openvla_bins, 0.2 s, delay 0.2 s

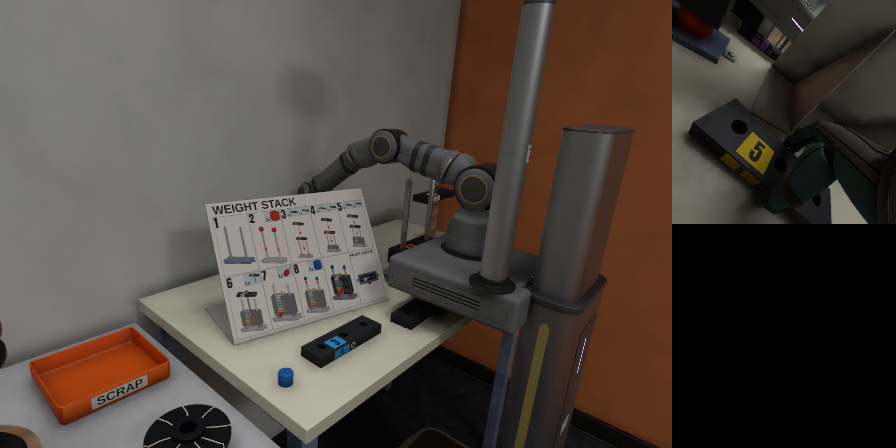R -54 120 1294, -5 95 29, 21 30 -93, 56, tips 13 4 104, 18 72 105, 4 74 105. Base. Camera 515, 5 -95 -30

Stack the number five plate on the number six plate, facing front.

128 124 127 128 128 128 106 128 134 124 128 123 126 128 124 127 128 128 128
